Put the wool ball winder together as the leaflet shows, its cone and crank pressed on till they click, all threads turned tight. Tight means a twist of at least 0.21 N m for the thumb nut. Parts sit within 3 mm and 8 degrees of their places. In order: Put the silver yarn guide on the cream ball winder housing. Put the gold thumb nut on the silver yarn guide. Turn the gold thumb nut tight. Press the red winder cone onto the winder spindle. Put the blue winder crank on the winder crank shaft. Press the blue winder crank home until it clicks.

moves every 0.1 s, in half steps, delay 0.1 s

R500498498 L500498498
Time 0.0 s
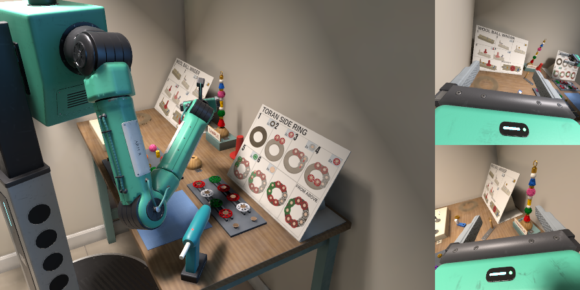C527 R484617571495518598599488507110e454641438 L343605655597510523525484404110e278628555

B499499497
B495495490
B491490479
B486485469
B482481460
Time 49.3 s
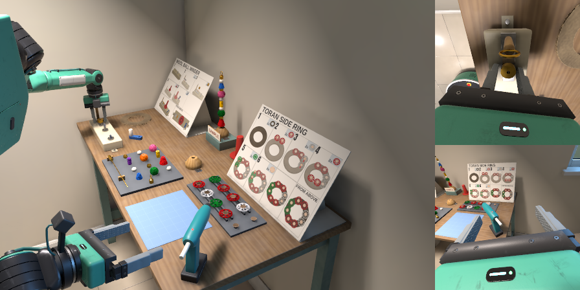C527 R466616385574518565568488427110e343641326 L360671644500600500597500523042e318595564

L500496498502466500500
L498496498500414500500
L500498498500392500500
L500498500500392500500
L500498500500390500500
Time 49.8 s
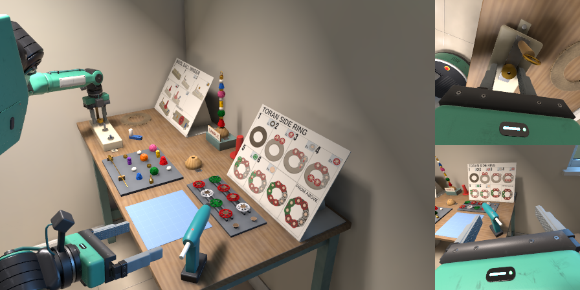C527 R466616385574518565567488427110e343641326 L360671645500600500559500581042e320600563

L498498498500390500500e518534487
L498498498500392500500
L498498498500392500500
L500498498500390500500
L500498498500392498500
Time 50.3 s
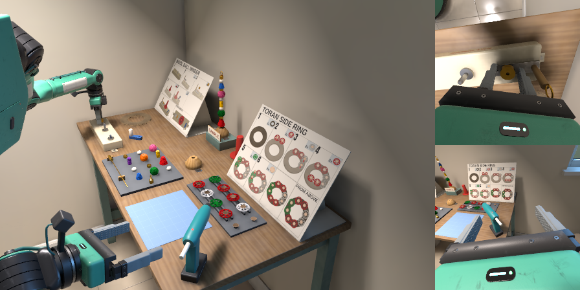C527 R466616385574518565567488427110e343641326 L361671644500600500459500591042e325609559

L498498500500392500500
L498498500500390500500
L500496498500392500500
L500498498500392500500
L498498498500390500500
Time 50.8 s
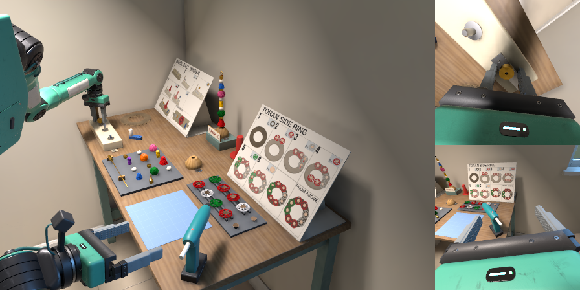C527 R466616385574518565567488427110e343641326 L361670645500600500401500511042e333617556

L498498498500390500500
L498498500500390498500
L498498500500390498500
L498498498500390500500
L500498498500390500500
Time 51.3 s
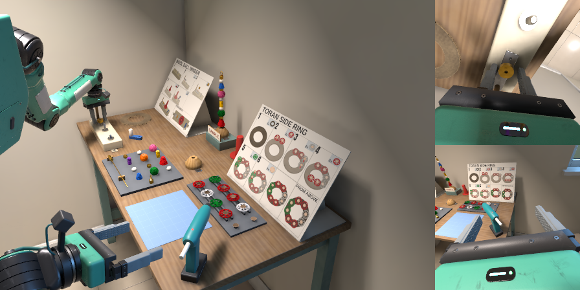C527 R466616385574518565567488427110e343641326 L360671644500600500442500419042e345624553

L498498498500392500500
L498498500500392500500
L498498500500392500500
L498498498500390500500
L498496498500392500500
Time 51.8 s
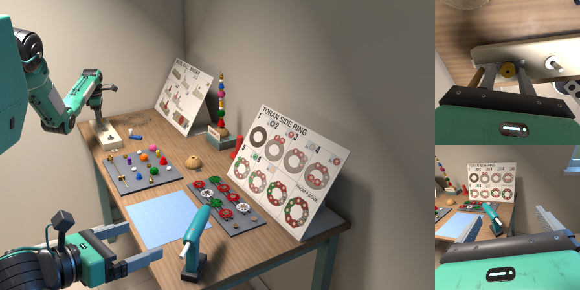C527 R466616385574518565567488427110e343641326 L360671644500600500541500409042e359628552

L498496500500398500500
L498498500500436502500
L498498498500480502500
hold
hold
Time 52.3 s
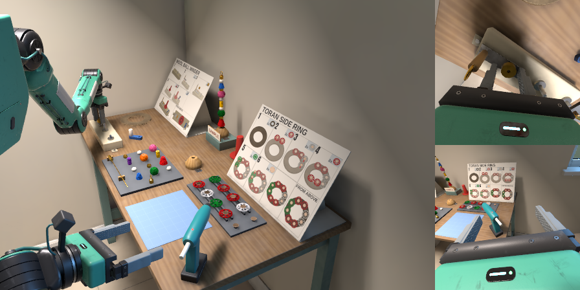C527 R466616385574518565567488427110e343641326 L360671644500600500579500439042e367628553

L500498500500546500481e470500500
L500498500500592500500
L496498497500608500500
L496498499500610500500
L498498498500610500500
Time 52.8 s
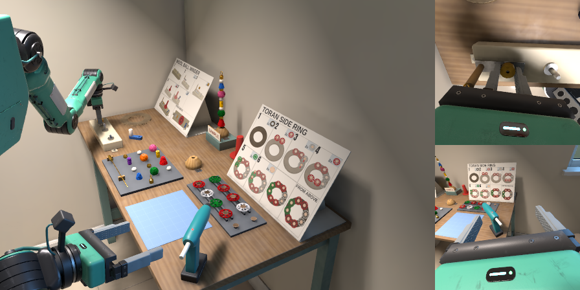C527 R466616385574518565567488427110e343641326 L361671645500600500516500401029e356627553

L498498498500610500491
L499498496500610500500
L499498496500610500500
L499498494500608500500
L497498493500608500500e446474506
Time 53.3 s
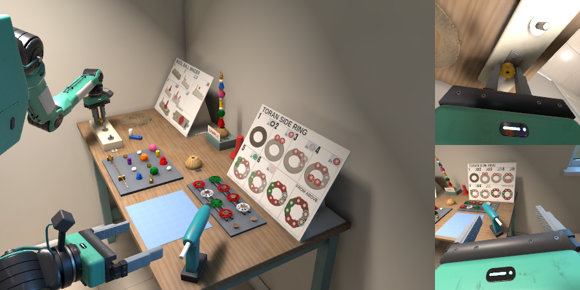C527 R466616385574518565568488427110e343641326 L361671645500600500423500436029e343623554

L497498493500610500500
L497498493500606502500
L497498491500578502500
L495498491498552502500
L495498491498540502500
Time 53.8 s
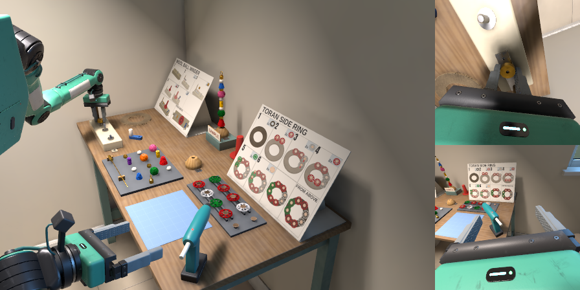C527 R466616385574518565567488427110e343641326 L361671645500600501401500511029e333617556

L495498491498536502500
L495498491498536502500
L495498491498542502500
L495498491498568502500
L493498491499594504500
